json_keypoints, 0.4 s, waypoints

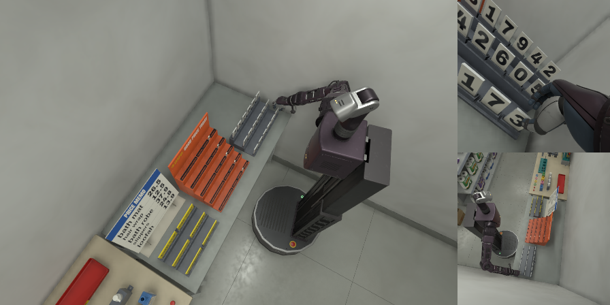R 291 -498 95, 14 -3 -99, 97 -19 14, 25, tips 13 20 105, 20 58 105, 5 58 105, -8 34 55, -18 32 50. Base. Camera 278 558 1483, 14 -42 -90, -95 -30 -1
{"arm": {"points": [274.3, -494.0, 213.3, 269.1, -493.2, 91.3, 313.0, -501.9, 97.8], "thumb": [12.6, 20.4, 104.6], "index": [19.9, 58.3, 105.5], "middle": [5.2, 58.2, 105.4], "ring": [-8.4, 33.8, 55.5], "little": [-17.6, 32.5, 50.3]}, "base": [0.0, 0.0, 0.000]}

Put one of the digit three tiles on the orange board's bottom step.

{"arm": {"points": [274.2, -494.3, 183.1, 276.2, -494.1, 62.3, 304.6, -500.0, 66.3], "thumb": [12.7, 28.7, 104.6], "index": [19.9, 48.8, 105.6], "middle": [5.2, 48.7, 105.5], "ring": [-8.8, 33.9, 55.4], "little": [-17.4, 32.5, 50.4]}}
